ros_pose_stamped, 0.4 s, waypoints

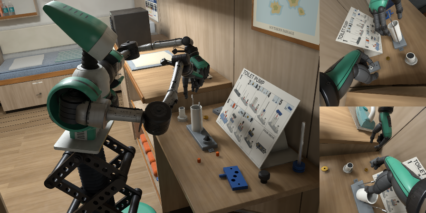R 448 203 988, -3 2 -100, 47 88 0, 66, tips 15 6 124, 24 87 125, 6 87 125, -10 40 65, -22 39 59. L 493 379 973, -1 -1 -100, -64 77 0, 11, tips 15 -28 124, 15 -66 126, 6 -44 74, -10 -40 66, -22 -39 60. Base. Camera 492 -1128 1550, -13 90 -42, 99 10 -10
right_pose: {position: {x: 0.4481, y: 0.2029, z: 0.9877}, orientation: {x: -0.242, y: -0.970, z: -0.004, w: 0.018}}
right_gripper: {position: 0.0664}
right_thumb: {thumb_x: 0.0145, thumb_y: 0.0055, thumb_z: 0.1244}
right_index: {index_x: 0.0239, index_y: 0.0869, index_z: 0.1253}
right_middle: {middle_x: 0.0064, middle_y: 0.0870, middle_z: 0.1252}
right_ring: {ring_x: -0.0096, ring_y: 0.0404, ring_z: 0.0648}
right_little: {little_x: -0.0217, little_y: 0.0393, little_z: 0.0586}
left_pose: {position: {x: 0.4929, y: 0.3793, z: 0.9735}, orientation: {x: 0.339, y: -0.941, z: 0.001, w: 0.004}}
left_gripper: {position: 0.0115}
left_thumb: {thumb_x: 0.0154, thumb_y: -0.0281, thumb_z: 0.1242}
left_index: {index_x: 0.0153, index_y: -0.0656, index_z: 0.1256}
left_middle: {middle_x: 0.0064, middle_y: -0.0436, middle_z: 0.0742}
left_ring: {ring_x: -0.0099, ring_y: -0.0402, ring_z: 0.0660}
left_little: {little_x: -0.0215, little_y: -0.0389, little_z: 0.0598}
base: {forward: 0.0000, left: 0.0000, turn_left: 0.000}

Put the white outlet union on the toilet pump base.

right_pose: {position: {x: 0.4010, y: 0.2651, z: 0.9031}, orientation: {x: -0.156, y: -0.988, z: 0.000, w: 0.003}}
right_gripper: {position: 0.0656}
right_thumb: {thumb_x: 0.0145, thumb_y: 0.0065, thumb_z: 0.1244}
right_index: {index_x: 0.0238, index_y: 0.0870, index_z: 0.1253}
right_middle: {middle_x: 0.0064, middle_y: 0.0871, middle_z: 0.1251}
right_ring: {ring_x: -0.0096, ring_y: 0.0404, ring_z: 0.0655}
right_little: {little_x: -0.0212, little_y: 0.0395, little_z: 0.0596}
left_pose: {position: {x: 0.4929, y: 0.3787, z: 0.9738}, orientation: {x: 0.339, y: -0.941, z: 0.001, w: 0.004}}
left_gripper: {position: 0.0118}
left_thumb: {thumb_x: 0.0153, thumb_y: -0.0280, thumb_z: 0.1242}
left_index: {index_x: 0.0157, index_y: -0.0653, index_z: 0.1255}
left_middle: {middle_x: 0.0063, middle_y: -0.0437, middle_z: 0.0744}
left_ring: {ring_x: -0.0100, ring_y: -0.0403, ring_z: 0.0654}
left_little: {little_x: -0.0213, little_y: -0.0388, little_z: 0.0598}
base: {forward: 0.0000, left: -0.0001, turn_left: 0.000}
